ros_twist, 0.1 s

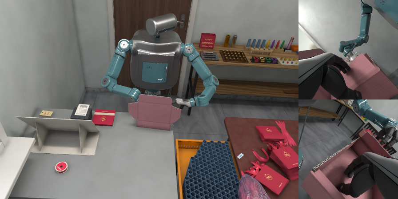R 462 -33 797, 0 0 -100, -3 100 0, 27, tips 16 25 124, 21 66 124, 4 67 125. L 488 130 882, 2 -56 -83, -4 83 -56, 64, tips 15 -7 124, 21 -85 126, 4 -87 125. Base. Camera 1774 -56 2041, -77 1 -64, -2 100 5

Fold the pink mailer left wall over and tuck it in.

right_twist: {linear: {x: 0.000, y: 0.000, z: 0.000}, angular: {x: 0.00, y: 0.00, z: 0.00}}
right_gripper: {position: 0.012}
right_thumb: {thumb_x: 0.000, thumb_y: 0.000, thumb_z: 0.000}
right_index: {index_x: 0.000, index_y: 0.000, index_z: 0.000}
right_middle: {middle_x: 0.000, middle_y: 0.000, middle_z: 0.000}
left_twist: {linear: {x: 0.000, y: -0.038, z: -0.041}, angular: {x: 0.38, y: 0.01, z: 0.09}}
left_gripper: {position: 0.066}
left_thumb: {thumb_x: 0.000, thumb_y: 0.000, thumb_z: 0.000}
left_index: {index_x: 0.000, index_y: 0.000, index_z: 0.000}
left_middle: {middle_x: 0.000, middle_y: 0.000, middle_z: 0.000}
cmd_vel: {linear: {x: 0.000, y: 0.000}, angular: {z: 0.00}}
